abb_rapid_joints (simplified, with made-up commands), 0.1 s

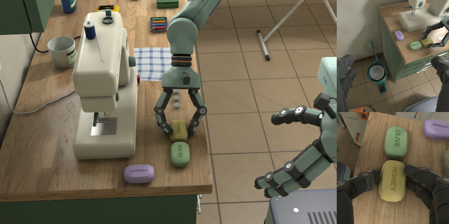R joints 8 53 21 90 -10 40 -12, 667 8 27, 7 61 -79, 99 4 12, 45, tips 0 -35 177, 15 30 177, -15 35 178. L joints -8 -17 -25 133 15 26 24, 493 330 274, 69 -29 -67, -31 -95 9, 147, tips 0 86 177, 15 -84 178, -15 -84 178. Torso joints 539. Camera 703 876 891, 0 -73 -68, -100 3 -3
T_ROB_R: MoveAbsJ [8.2,52.5,21.3,89.7,-9.7,39.7,-11.8], v10, fine, tool0;
T_ROB_R: g_MoveTo 45.2;
T_ROB_R: Set_thumb [0.0,-35.2,176.6];
T_ROB_R: Set_index [15.2,29.7,177.1];
T_ROB_R: Set_middle [-15.2,35.5,178.3];
T_ROB_L: MoveAbsJ [-8.2,-17.0,-24.9,133.3,14.7,26.1,24.2], v10, fine, tool0;
T_ROB_L: g_MoveTo 146.8;
T_ROB_L: Set_thumb [0.0,85.5,176.9];
T_ROB_L: Set_index [15.2,-83.8,178.4];
T_ROB_L: Set_middle [-15.2,-83.8,178.4];
Set_torso [539.1];

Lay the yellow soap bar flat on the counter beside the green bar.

T_ROB_R: MoveAbsJ [7.8,51.5,21.3,89.6,-9.8,40.9,-11.6], v40, fine, tool0;
T_ROB_R: g_MoveTo 46.4;
T_ROB_R: Set_thumb [0.0,-35.7,176.6];
T_ROB_R: Set_index [15.2,30.1,177.0];
T_ROB_R: Set_middle [-15.2,36.4,178.3];
T_ROB_L: MoveAbsJ [-9.0,-12.5,-23.3,132.7,17.0,22.3,26.7], v200, fine, tool0;
T_ROB_L: g_MoveTo 128.3;
T_ROB_L: Set_thumb [0.0,75.5,176.9];
T_ROB_L: Set_index [15.2,-72.8,178.4];
T_ROB_L: Set_middle [-15.2,-72.8,178.4];
